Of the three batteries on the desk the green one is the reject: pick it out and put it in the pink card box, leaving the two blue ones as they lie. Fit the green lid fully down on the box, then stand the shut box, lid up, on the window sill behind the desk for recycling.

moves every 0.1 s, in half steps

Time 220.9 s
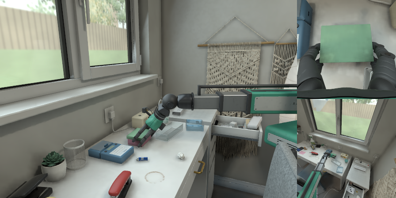C513 R491604490447581524542500591117t518433647i518566647m482567647r482434647e548554472

Rt500503500i500496500m500496500r500504500
Rt500503500i500496500m500496500r500504500
Rt500499500i500501500m500496500r500504500
Rt500498500m500496500r500504500
Rm500496500r500499500
Rt500504501i500493502m500496501r500504501
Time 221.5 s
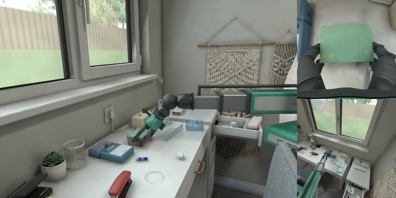C513 R491604490447581524542500591118t518432647i518566647m482561647r482437647e548554472

Rt500509501i500487502m500491502r500511502
Rt500509501i500487502m500490502r500513502
Rm500489502
hold
Ri500488502
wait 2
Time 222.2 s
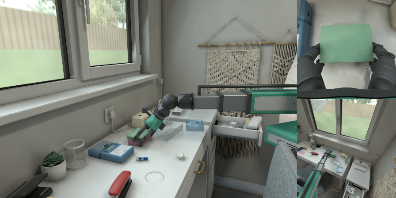C513 R491604490447581525542500591113t518435647i518564647m482560647r482439647e548554472

R500496500
R500490500e501490501
R500480500e501482501
R500472500e501474501
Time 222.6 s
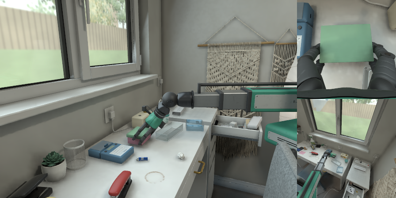C513 R491601490447581524542500591113t518435647i518564647m482560647r482439647e548552472

R500464500e503466500
R500458500e503460500
R501450499e506456500
R501444499e508456497
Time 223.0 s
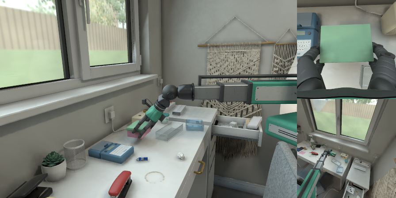C513 R491591489446581525542500591113t518435647i518564647m482560647r482439647e549543472

R500444500e507456498
R500446500e506456500
R500448500e503456500
R500446500e503456500
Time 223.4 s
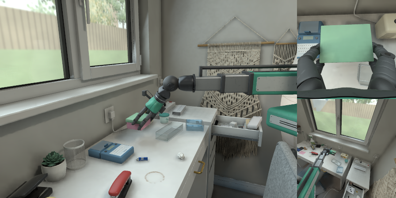C513 R491581489445580525542500591113t518435647i518564647m482560647r482439647e549533472

R500448500e503456500
R500448500e501456501
R500448500e501456501
R500448500e503456500
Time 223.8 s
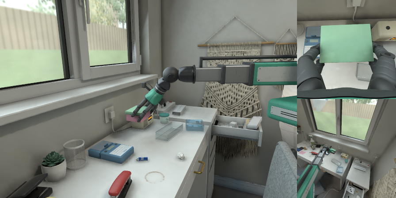C513 R491571490445580525542500591113t518435647i518564647m482560647r482439647e549523472

R500448500e503456500
R500448500e503456500
R500448500e503456500
R500448500e503456500
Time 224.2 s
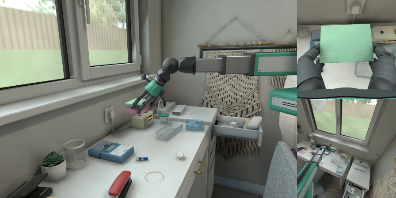C513 R491561490445580525542500591113t518435647i518564647m482560647r482439647e549513472

R500448500e503456500
R500448500e503456500
R500446500e503456500
R501448501e503456500
